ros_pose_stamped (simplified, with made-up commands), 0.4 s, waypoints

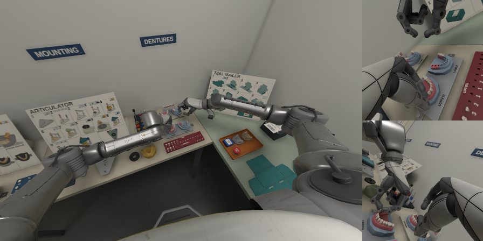R 669 -142 982, 25 50 -83, 38 74 56, 6, tips 17 35 123, 19 66 124, 7 47 80, -10 44 71. L 622 -48 896, -5 -12 -99, -89 45 -1, 0, tips 19 -44 122, 20 -59 123, 7 -48 73, -11 -45 65. Base. Head -12 48. Camera 134 -18 1526, 65 -14 -75, -21 -98 0
right_pose: {position: {x: 0.6691, y: -0.1417, z: 0.9819}, orientation: {x: 0.227, y: 0.929, z: 0.283, w: 0.067}}
right_gripper: {position: 0.0055}
right_thumb: {thumb_x: 0.0170, thumb_y: 0.0350, thumb_z: 0.1228}
right_index: {index_x: 0.0187, index_y: 0.0663, index_z: 0.1240}
right_middle: {middle_x: 0.0066, middle_y: 0.0472, middle_z: 0.0802}
right_ring: {ring_x: -0.0104, ring_y: 0.0438, ring_z: 0.0715}
left_pose: {position: {x: 0.6217, y: -0.0482, z: 0.8959}, orientation: {x: 0.524, y: -0.849, z: 0.041, w: 0.052}}
left_gripper: {position: 0.0000}
left_thumb: {thumb_x: 0.0185, thumb_y: -0.0436, thumb_z: 0.1223}
left_index: {index_x: 0.0196, index_y: -0.0585, index_z: 0.1234}
left_middle: {middle_x: 0.0073, middle_y: -0.0479, middle_z: 0.0725}
left_ring: {ring_x: -0.0109, ring_y: -0.0453, ring_z: 0.0645}
base: {forward: 0.0000, left: 0.0000, turn_left: 0.000}
head: {pan: -0.216, tilt: 0.843}

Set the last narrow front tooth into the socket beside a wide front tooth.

right_pose: {position: {x: 0.6689, y: -0.1419, z: 0.9820}, orientation: {x: 0.227, y: 0.929, z: 0.283, w: 0.067}}
right_gripper: {position: 0.0049}
right_thumb: {thumb_x: 0.0165, thumb_y: 0.0344, thumb_z: 0.1229}
right_index: {index_x: 0.0187, index_y: 0.0663, index_z: 0.1239}
right_middle: {middle_x: 0.0066, middle_y: 0.0474, middle_z: 0.0804}
right_ring: {ring_x: -0.0104, ring_y: 0.0438, ring_z: 0.0716}
left_pose: {position: {x: 0.6218, y: -0.0482, z: 0.8897}, orientation: {x: 0.523, y: -0.850, z: 0.043, w: 0.055}}
left_thumb: {thumb_x: 0.0193, thumb_y: -0.0478, thumb_z: 0.1207}
left_index: {index_x: 0.0202, index_y: -0.0550, index_z: 0.1219}
left_middle: {middle_x: 0.0072, middle_y: -0.0479, middle_z: 0.0724}
left_ring: {ring_x: -0.0109, ring_y: -0.0453, ring_z: 0.0644}
